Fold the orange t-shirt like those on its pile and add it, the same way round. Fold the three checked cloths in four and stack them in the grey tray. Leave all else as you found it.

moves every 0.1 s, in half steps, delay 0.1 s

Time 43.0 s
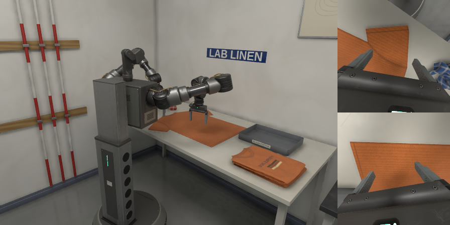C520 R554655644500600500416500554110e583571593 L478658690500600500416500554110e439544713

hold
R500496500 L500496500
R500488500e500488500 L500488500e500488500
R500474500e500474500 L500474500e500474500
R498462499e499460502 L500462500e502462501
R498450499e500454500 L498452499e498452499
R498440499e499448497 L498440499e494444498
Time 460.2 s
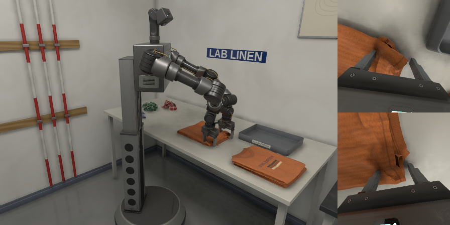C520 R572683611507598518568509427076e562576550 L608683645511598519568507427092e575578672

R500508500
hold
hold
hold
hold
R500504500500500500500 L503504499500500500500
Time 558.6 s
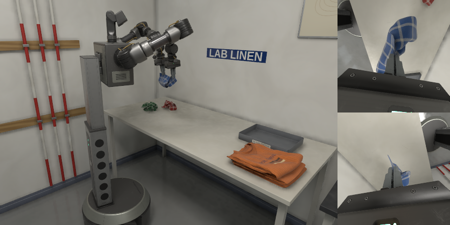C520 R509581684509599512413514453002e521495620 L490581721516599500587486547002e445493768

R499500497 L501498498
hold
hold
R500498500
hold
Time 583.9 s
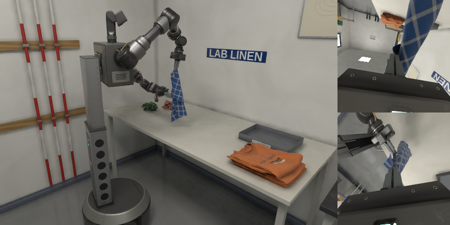C520 R513568693483597485586522545002e501478643 L507617685573514434567500574002e421594782

R500500500500502500500 L499498502
R500500500498506499500 L498498506502502501500
R500500500499512497500 L493498512503504503500
R498500499500518494500 L489498517503506503500
R498500499501524492500 L485498524504506506500
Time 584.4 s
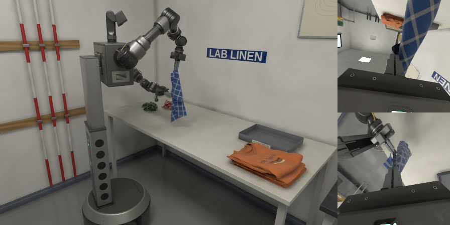C520 R513569693483598486589521541002e502479643 L506617686572516433568500573002e421591784

R498500499501530492500 L484496526504508506500
R501500498501532492500 L485496529506508507500
R500498500502534490500 L485496531506510507500
R500498500500532489500 L485496531506510507500
R498500499500532489500 L483496530506510507500
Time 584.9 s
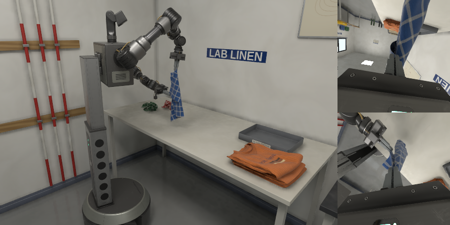C520 R513569693488599490597514518002e504479639 L503616693567522429573500569002e419584791

R498500499499528491500 L486496527507508505500
R500500500500524494500 L488496521505506504500
R501498498499518496500 L492498516503504503500e499474515
R501500498501512496500 L494500511503504503500e501482509
Le502488505
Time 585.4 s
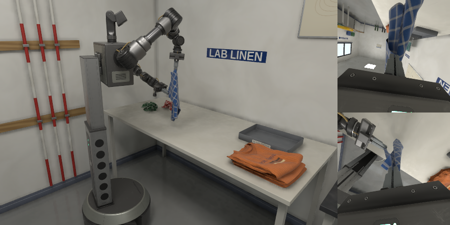C520 R513569693492599491600508499002e505479638 L500615698563527427576500565002e417579795

R500500500
hold
hold
hold
hold
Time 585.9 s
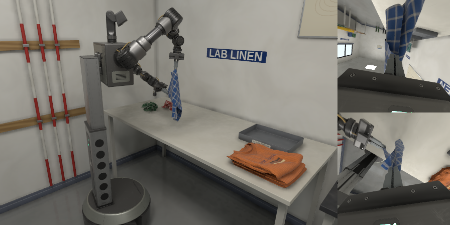C520 R513569692492599492600507497002e505479637 L500615699562528426577500564002e417577796

hold
hold
hold
hold
hold
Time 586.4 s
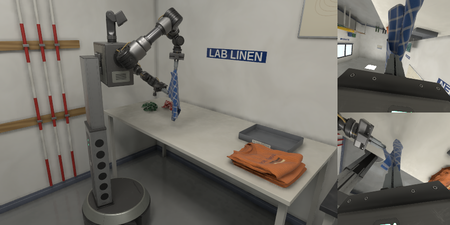C520 R513569692492599492600507497002e505479637 L500615699562528426577500564002e417577796

hold
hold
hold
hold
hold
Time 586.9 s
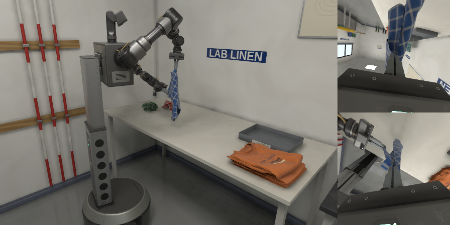C520 R513569692492599492600507497002e505479637 L500615699562528426577500564002e417577796

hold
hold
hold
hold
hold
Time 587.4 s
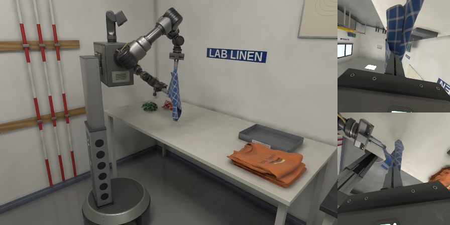C520 R513569692492599492600507497002e505479637 L500615699562528426577500564002e417577796

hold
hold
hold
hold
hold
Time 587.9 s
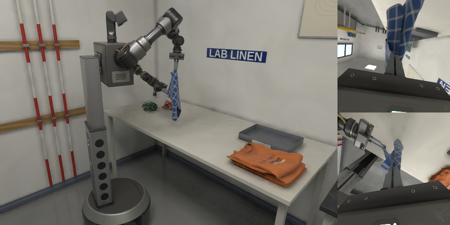C520 R513569692492599492600507497002e505479637 L500615699562528426577500564002e417577796

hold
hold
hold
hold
R500498500500506500500 L497500501
